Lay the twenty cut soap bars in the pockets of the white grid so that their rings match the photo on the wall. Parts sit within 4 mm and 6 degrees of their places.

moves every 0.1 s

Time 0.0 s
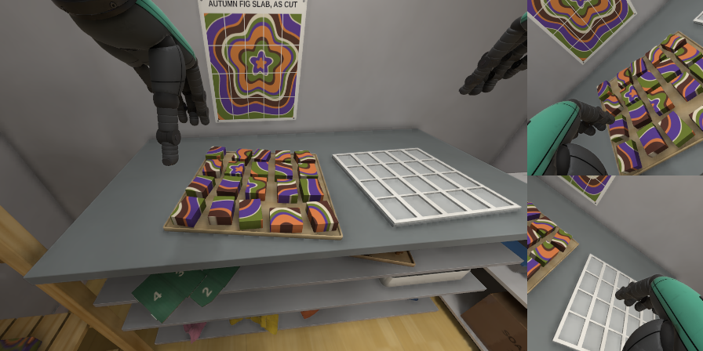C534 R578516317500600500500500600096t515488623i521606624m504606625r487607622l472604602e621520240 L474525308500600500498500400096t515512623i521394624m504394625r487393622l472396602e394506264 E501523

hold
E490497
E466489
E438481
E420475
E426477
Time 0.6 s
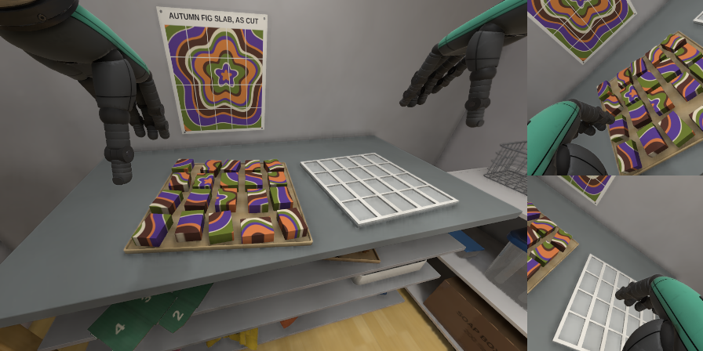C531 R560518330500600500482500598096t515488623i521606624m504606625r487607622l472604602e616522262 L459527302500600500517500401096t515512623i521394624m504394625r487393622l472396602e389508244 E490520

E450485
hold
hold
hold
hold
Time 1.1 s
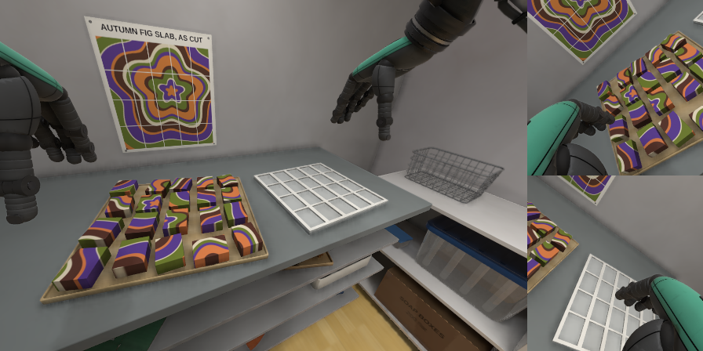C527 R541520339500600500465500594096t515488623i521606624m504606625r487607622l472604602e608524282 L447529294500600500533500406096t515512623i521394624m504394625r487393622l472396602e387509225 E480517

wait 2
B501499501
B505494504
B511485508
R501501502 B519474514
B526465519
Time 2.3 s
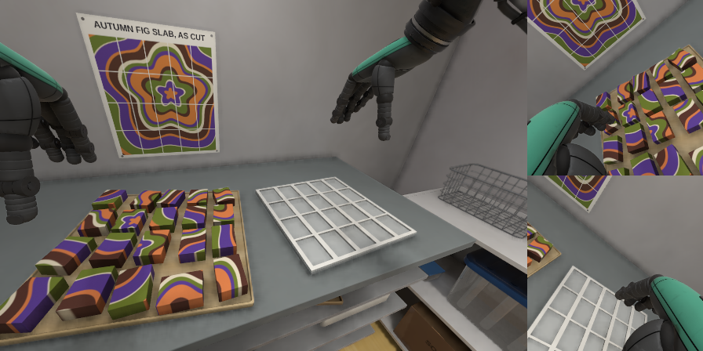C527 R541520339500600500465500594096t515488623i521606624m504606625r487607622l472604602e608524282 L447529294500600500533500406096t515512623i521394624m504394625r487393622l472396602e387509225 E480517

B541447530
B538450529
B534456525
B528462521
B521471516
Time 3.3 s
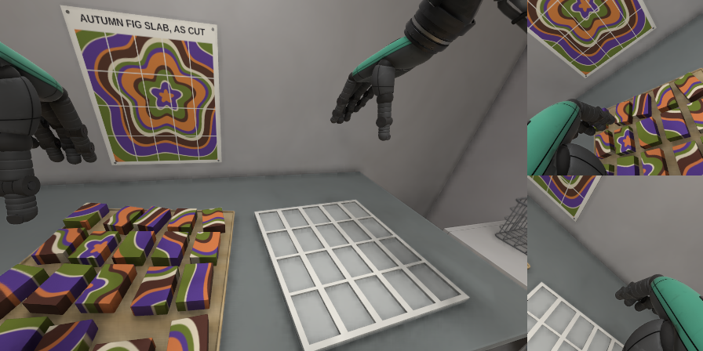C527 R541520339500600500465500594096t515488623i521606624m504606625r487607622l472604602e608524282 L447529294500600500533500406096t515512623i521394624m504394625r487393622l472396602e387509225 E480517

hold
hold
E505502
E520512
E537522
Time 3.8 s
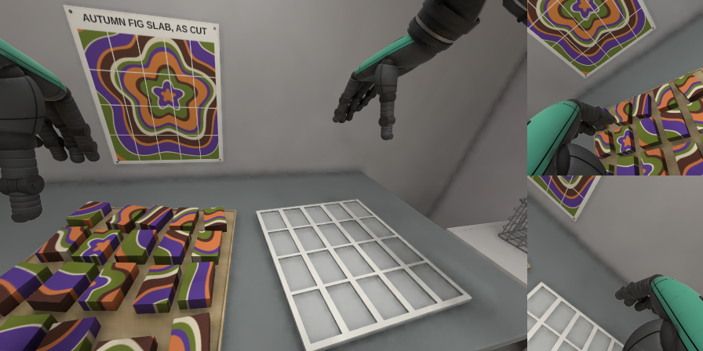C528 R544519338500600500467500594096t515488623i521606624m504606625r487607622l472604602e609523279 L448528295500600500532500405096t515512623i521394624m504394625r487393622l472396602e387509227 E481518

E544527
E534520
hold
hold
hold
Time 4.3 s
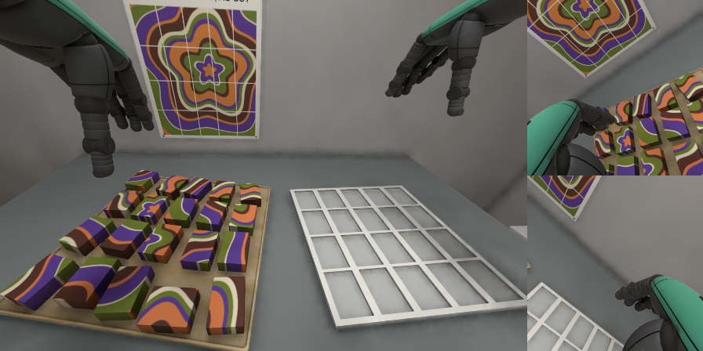C533 R560517330500600500482500598096t515488623i521606624m504606625r487607622l472604602e616521262 L459526302500600500517500401096t515512623i521394624m504394625r487393622l472396602e389506245 E490523

hold
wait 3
Ri499500500m500491500r500498500
Ri497500500m500470494r500475500l501490505
Ri495500500m501447474r501445484l504460505
Ri495500500m502449453r502441459l507438483
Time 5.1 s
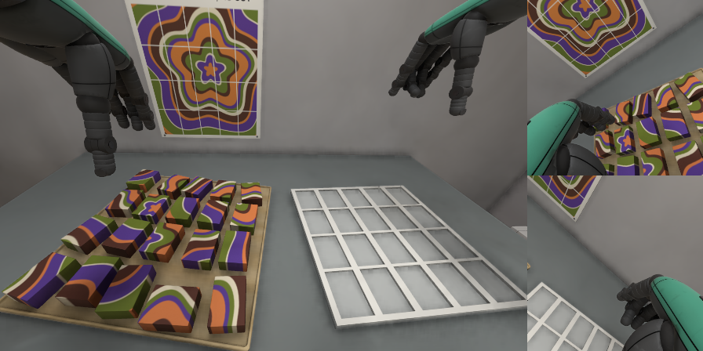C533 R560517330500600500482500598080t515488623i517605624m505562610r488564615l474577610e616521262 L459526302500600500516500401096t515512623i521394624m504394625r487393622l472396602e389506245 E490523

Rm502470457r502462446l506448457
Rr501487462l503476456
Rr501499484l500498473
Rm500500498r501500496l500500493
Rl501500498
Rt500502501i500492502r500500499l501500498 L499500500
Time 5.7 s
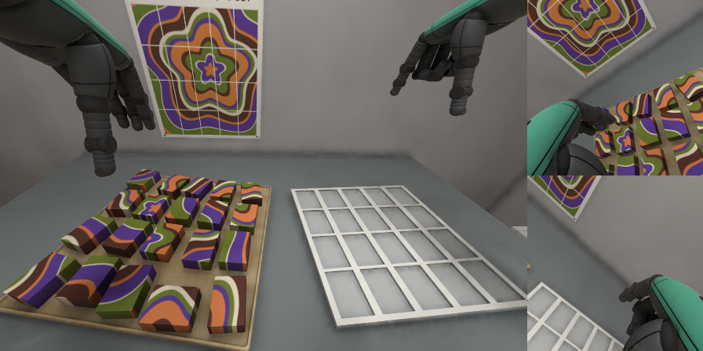C533 R560517330500600500482500598072t515488623i515605624m506544574r490540567l479538562e616521262 L459526302500600500516500401096t515512623i521394624m504394625r487393622l472396602e389506245 E490523

Rt500507502i500487502 L493501499
Rt500512501i500484501 L485503498
Rt500513501 L470506497
Rt500510500i500497500 L457509496
Ri500499500 L444512495
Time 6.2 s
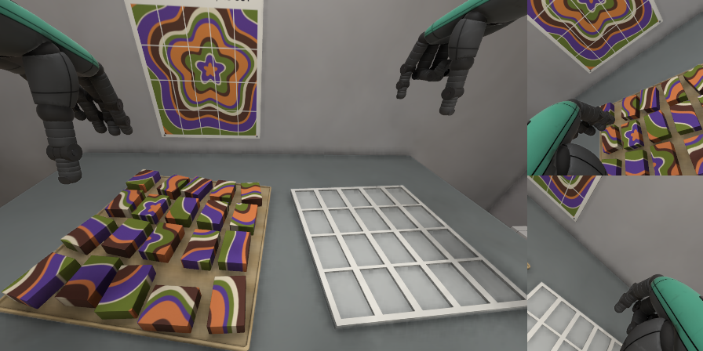C534 R560517330500600500482500598048t515503626i515588625m506544574r490540566l479539560e616521262 L448528301500600500516500401096t515512623i521394624m504394625r487393622l472396602e382512238 E490523

Rt500503498 L436514495
Rt500501500i500492500m500500499r500500499 L430515494500499500500e477533450
Rt500500499i500499500m500499500r499500500 L427516493e483531447
Rt500501500i500501500m500499500r499500500 L428516493
Rm500500501r500500501 L432515494
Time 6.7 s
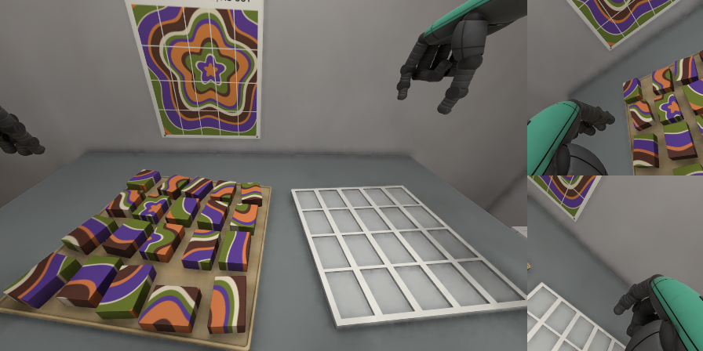C533 R560517330500600500482500598044t515505624i515586626m506543574r490540566l479539560e616521262 L414536299501600500517500401096t515512623i521394624m504394625r487393622l472396602e372529214 E490523

L439513495
Rm500501500 L447511496
L460508497
L473506498
L487503499
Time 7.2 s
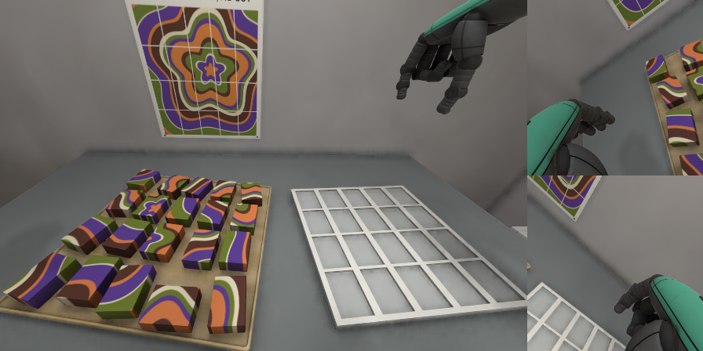C533 R560517330500600500482500598044t515506624i515587625m506544574r490540566l479539560e616521262 L389541297501600500517500401096t515512623i521394624m504394625r487393622l472396602e371536202 E490523

hold
hold
hold
hold
hold
R499499499 L500499499
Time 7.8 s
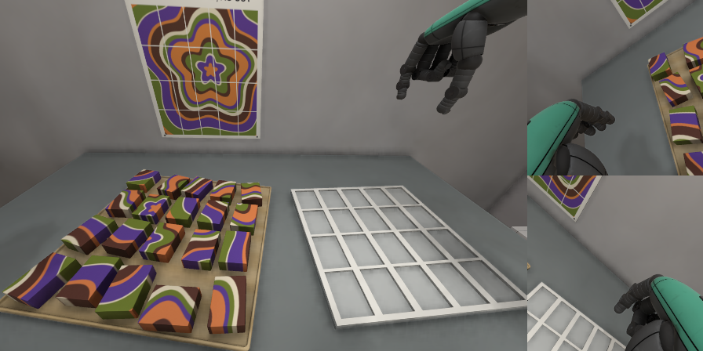C533 R560517330500600500482500598044t515506624i515587625m506544574r490540566l479539560e616521262 L388542297500600500517500402096t515512623i521394624m504394625r487393622l472396602e371536201 E490523

hold
hold
hold
R500500500
R496501500500499501500
R490503501499497502500
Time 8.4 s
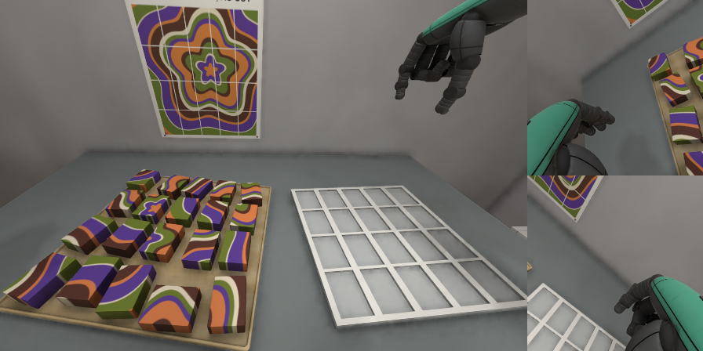C533 R559517330499600500481500598044t515506624i515587625m506544574r490540566l479539560e616521262 L388542296500600500517500401096t515512623i521394624m504394625r487393622l472396602e371536201 E490523

R481506502498494503500
R472509502497491504500
R464512501497488506500
R456515499496486509500
R448517496494485512500e492499512
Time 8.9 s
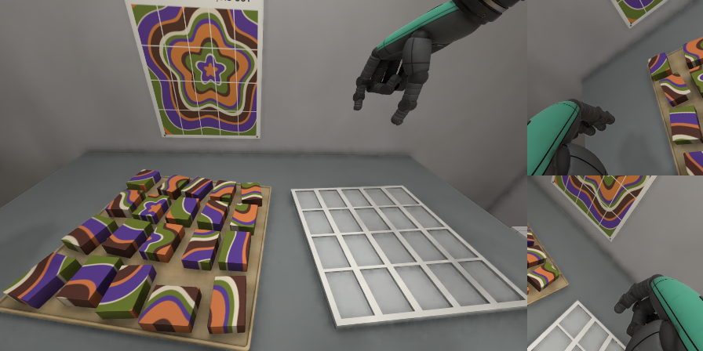C533 R541523330490599493463503593044t515506624i515587625m506544574r490540566l479539560e613521267 L388542296500600500517500402096t515512623i521394624m504394625r487393622l472396602e371536201 E490523

R441518493492484514500e490498514
R435519489490483517500e489501516
R431520483487483520500e487502518
R428518478484484522500e485506521
R426514474482486525500e482507523
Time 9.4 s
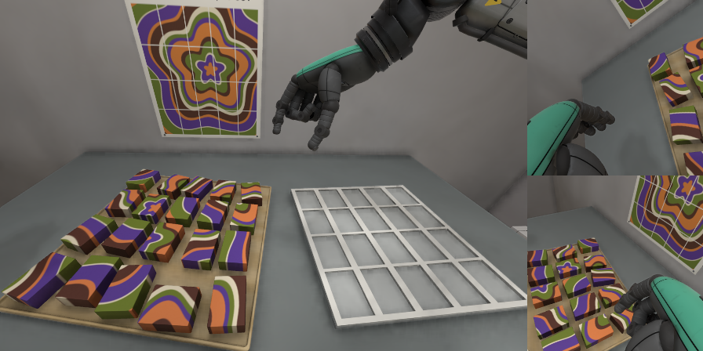C534 R507532320466587466437505577044t515506624i515587625m506544574r490540566l479539560e607521275 L388541296500600500517500401096t515512623i521394624m504394625r487393622l472396602e371536201 E490523

R425512471479488527500e482511523
R427508469475492528500e480512523
R430505471471496529500e479516523
R434503476467500529500e477520523
R438503483463505527500e474524523
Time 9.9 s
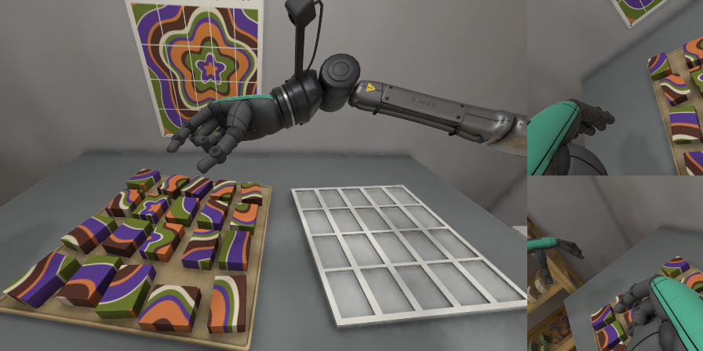C534 R470533305439537430427507568044t515506624i515587625m506544574r490540566l479539560e596527287 L388541296500600500517500402096t515512623i521394624m504394625r487393622l472396602e371536201 E490523

R442506490459510523500e473527521
R446514498457515519500e472530519
R450524505454519513500e470532517
R454534512450522507500e470533514
R462536516448523502500e471528511
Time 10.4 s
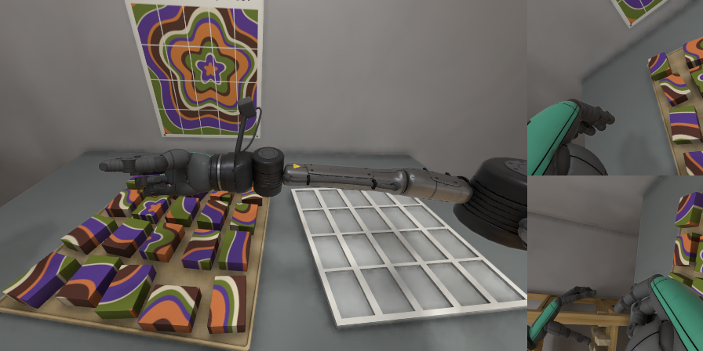C534 R444541308418469452442547567044t515506624i515587625m506544574r490540566l479539560e581542297 L388541296500600500517500402096t515512623i521394624m504394625r487393622l472396602e371536201 E490523

R471531517448522498500e476519507
R481521518449520496500e480507506
R488512518450518495500e484496505
R494511517451518494500e486491505
R497512514452518493500e487487504 L500499500
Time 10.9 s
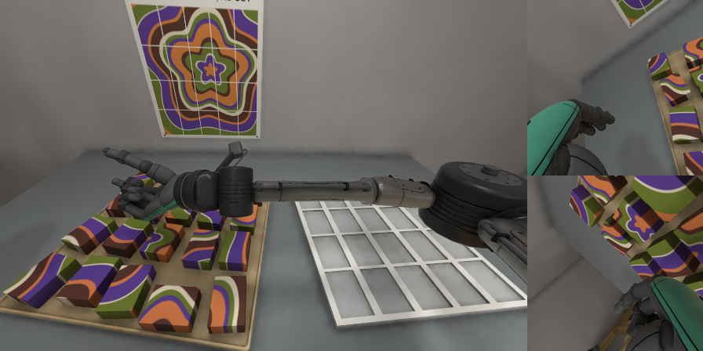C533 R436550319409462516465592519044t515506624i515587625m506544574r490540567l479539560e572545300 L388542296500600500517500401096t515512623i521394624m504394625r487393622l472396602e371536201 E490523

R500517511453518491500e486486504
R503520508455518489500
R506523502456518487500
R509521495458518485500
R511519486460517484500e485483502
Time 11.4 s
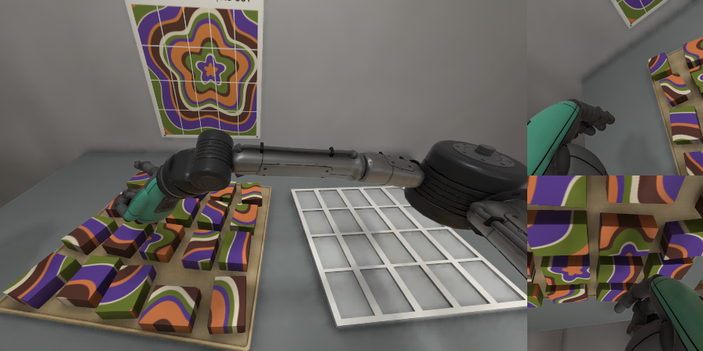C533 R439562322419512557481587455044t515506624i515587625m506544574r490540567l479539560e565539301 L388542296500600500517500402096t515512623i521394624m504394625r487393622l472396602e371536201 E490523

R513516478462515484500e485482501
R514512472464514483500e486484501
R515507468466512482500e486485500
R516504466469510482500e485487500
R517500466471509481500e486487499
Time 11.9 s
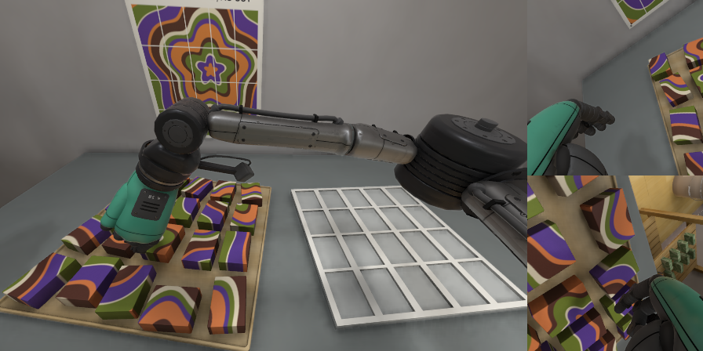C533 R448569306444566549488553416044t515506624i515587625m506544574r490540567l479539560e558530302 L388541296500600500517500401096t515512623i521394624m504394625r487393622l472396602e371536201 E490523

R518501466473508480500e486489499
R518497469476506479500e483491499
R517497473478504479500e483493499
R516494476480503481500e483494499
R515492480483502482500e485493498
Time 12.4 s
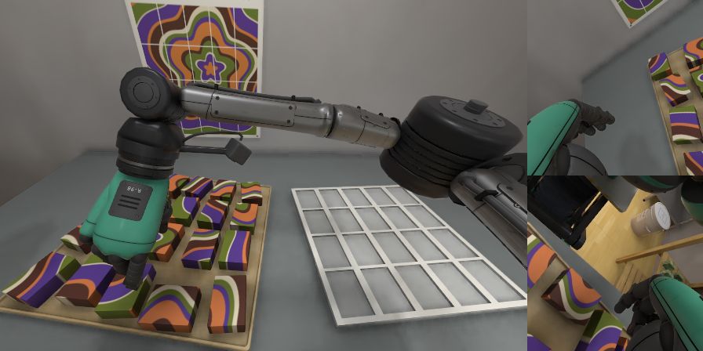C534 R458568291476595521493519402044t515506624i515587625m506544574r490540567l479539560e550525301 L388541296500600500517500401096t515512623i521394624m504394625r487393622l472396602e372536201 E490523

R513491483485501484500e486495498
R511491485487501486500e487496498
R509492488490501488500e491497498
R507492491492500491500e493496498
R505494494494499494500e494499499
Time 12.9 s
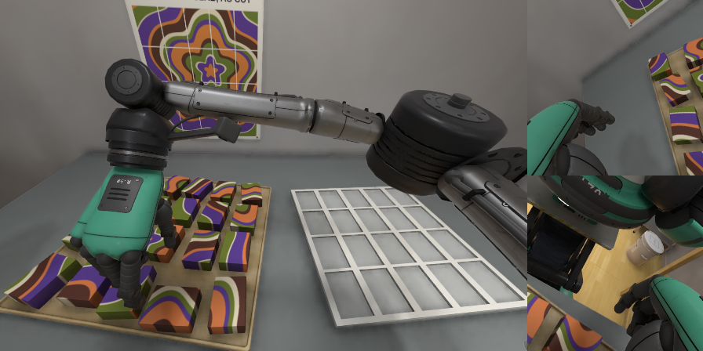C533 R464565284497600502495502400044t515506624i515587625m506544574r490540567l479539560e545524300 L388542297500600500517500402096t515512623i521394624m504394625r487393622l472396602e371536201 E490523

R503497496496499496500
R502498499
R501499500
hold
hold
R500508499
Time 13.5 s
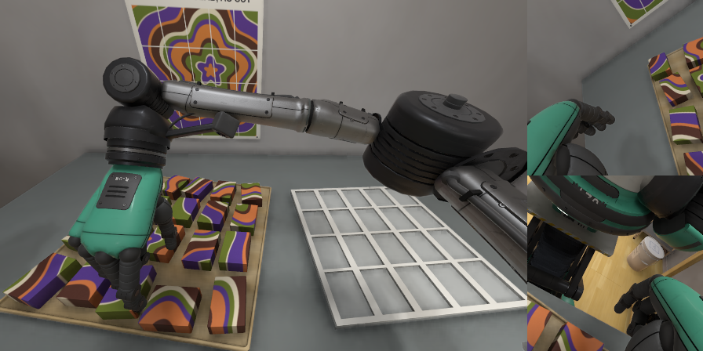C533 R464564283500600500495500400044t515506624i515587625m506544574r490540567l479539560e544524300 L388542297500600500517500402096t515512623i521394624m504394625r487393622l472396602e371536201 E490523

R500517499
R500528500
R500534501501501500500e501513503
R501534500e502511502
R501528500e500511502
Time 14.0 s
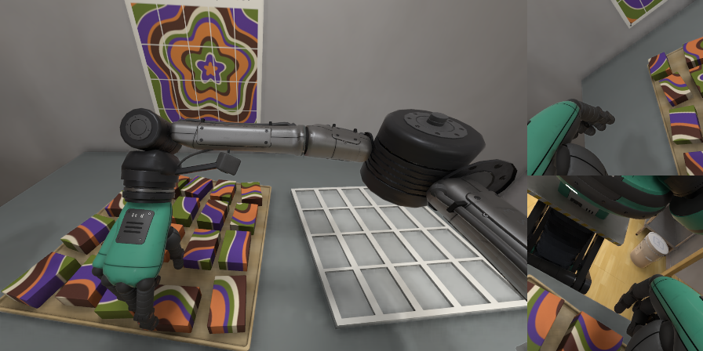C534 R464577283500600500495500400044t515506624i515587625m506544574r490540567l479539560e544529301 L388541296500600500517500401096t515512623i521394624m504394625r487393622l472396602e371536201 E490523

R500515499e500507501
Re500502500
hold
R500499500
R500501500
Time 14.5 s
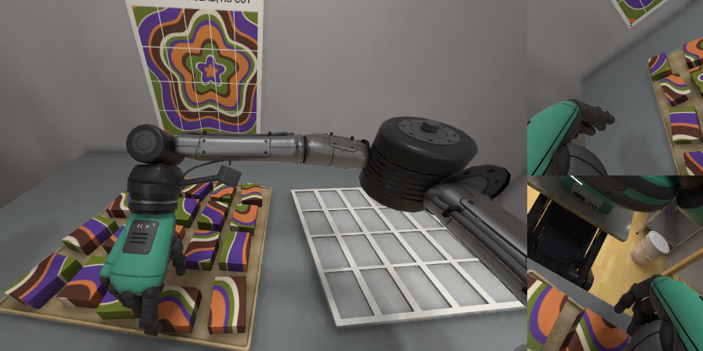C533 R464582283500600501495501400044t515506624i515587625m506544574r490540567l479539560e544531302 L388542297500600500517500402096t515512623i521394624m504394625r487393622l472396602e371536201 E490523

R499503501500499500500
R499506501500498500500
R499508500
R500509500
R500509500
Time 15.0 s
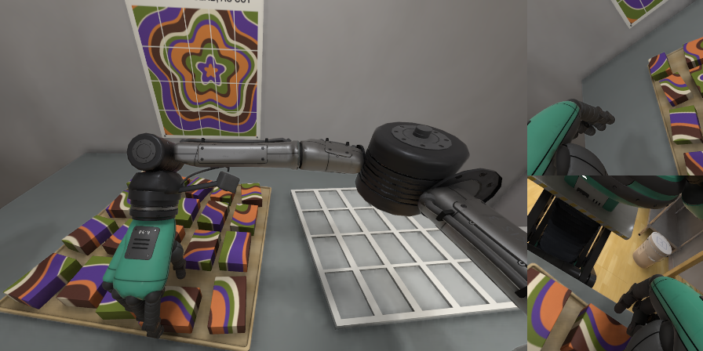C533 R464585284500600501496501400044t515506624i515587625m506544574r490540567l479539560e543533302 L388542297500600500517500402096t515512623i521394624m504394625r487393622l472396602e371536201 E490523

R500508500
R500506500
R500505500
R500503500
R500502500
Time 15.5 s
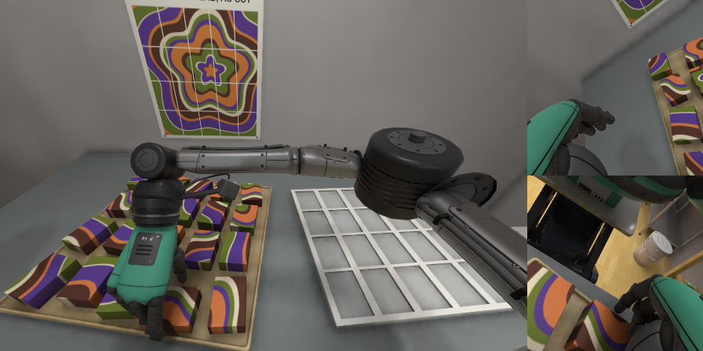C533 R464588284500600500496500400044t515506624i515587625m506544574r490540567l479539560e543535302 L388542297500600500517500402096t515512623i521394624m504394625r487393622l472396602e371536201 E490523

R501501500
hold
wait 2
Rt500505500i500495500
Rt500510500i500490500
R500500500t500503500i500496500r500500499
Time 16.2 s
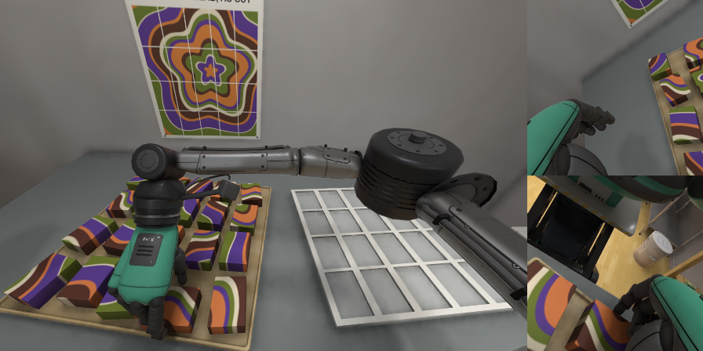C533 R464588284500600500496500400038t515510625i515583626m506544574r490540567l479539560e543535302 L388542297500600500517500401096t515512623i521394624m504394625r487393622l472396602e371536201 E490523

Rt500507500i500492500m500500497r500500497l500500498
Rt501511499i501489499
Rt501512499i501488499m500500497r500500497l501500497
R500496500t501516498i501485498m500500497r500500497
R500488500m500500497r500500497l501501497
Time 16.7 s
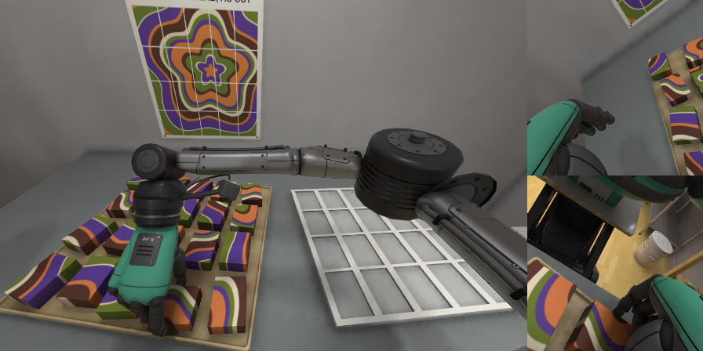C533 R464588284500600500496500400033t515513625i515579626m506544571r490540563l479539557e543535302 L388542297500600500517500401096t515512623i521394624m504394625r487393622l472396602e371536201 E490523

R501478500m500500497r500500497e502489500
R504470501500501500500m500500497r500500497l500500498e506483499
R515468505500504500500t500515498m500500497r500501497l500500498
R531470511500509500500
R548481518500514500500t500514498m500500497r500501498l500501498e555493499
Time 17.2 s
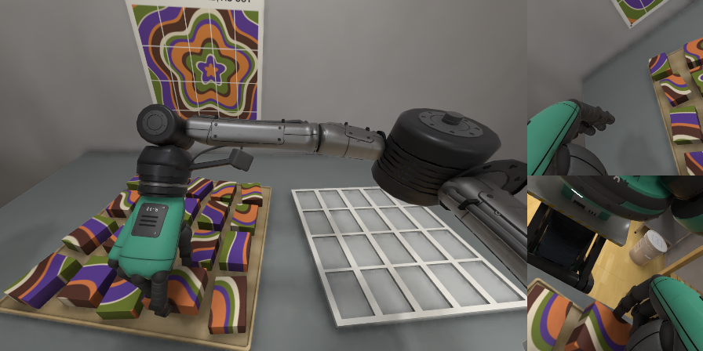C533 R470575286500600501490501400033t515514624i515580626m506544566r490540558l479540553e551529302 L388542297500600500517500401096t515512623i521394624m504394625r487393622l472396602e372536201 E490523

R559489523499517500500e567497494
R564495525499518500500e571501487
R566498525500519500500i502486498m500501498r499501499l500501499e569502480
R566499524500519499500e565503474
R567500524499519499500e559506470
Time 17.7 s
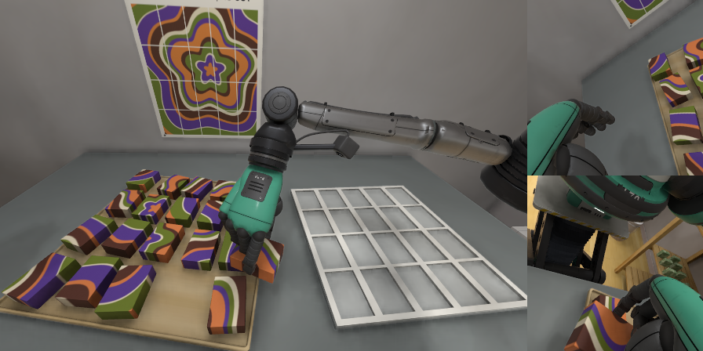C533 R501572298499600501460500408033t515514624i515579626m506545563r490541557l478541551e586528294 L388541296500600500517500401096t515512623i521394624m504394625r487393622l472396602e371536201 E490523

R567500526499519499500r500502499e554507466
R567500526500519499500e549508463
R566500526500519499500e540507464
R566500525500518499500e534508465
R567499526500518499500e527506468
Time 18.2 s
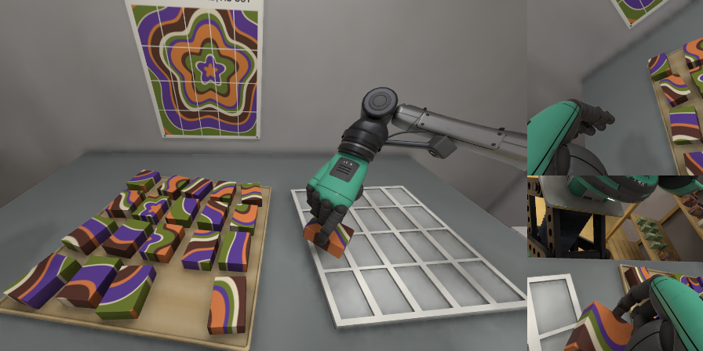C533 R535572311499600500432500427034t515514624i515579626m506545562r490543556l478541551e609532276 L388541297500600501517501401096t515512623i521394624m504394625r487393622l472396602e371536201 E490523

R567500525500519499500e522507471
R567499526500519499500e518504473
R567500526500519499500
R566499526500519499500
R566500526500519499500
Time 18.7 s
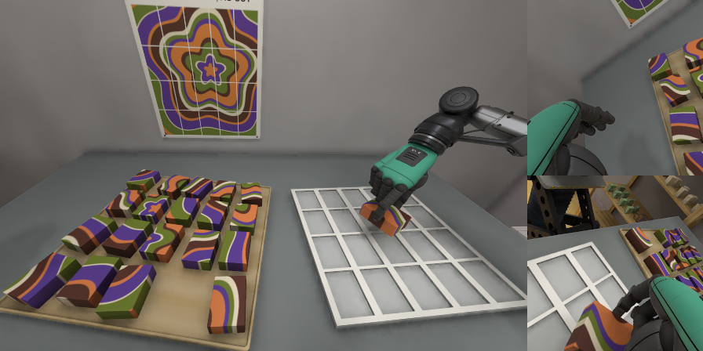C533 R568572324500600500412500453034t515514624i515579625m506545562r490543556l478541551e618535263 L388541296500600501517500401096t515512623i521394624m504394625r487393622l472396602e371536201 E490523

R566500526500519499500
R566501525500518499500
R561504524500517499500
R554507521501515499500
R542510517501512499500t502514498
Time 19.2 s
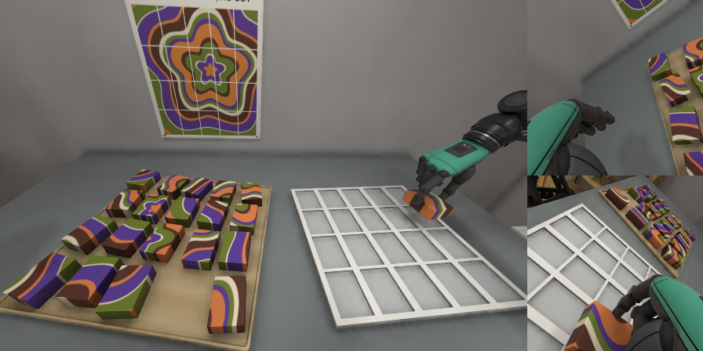C533 R600574336499600500402499483034t515514624i515579625m506545562r490543556l478541551e618536263 L388541296500600501517500401096t515512623i521394624m504394625r487393622l472396602e371536201 E490523

R530512512500509499500e496498508
R517510508500505499500
hold
hold
R499499500
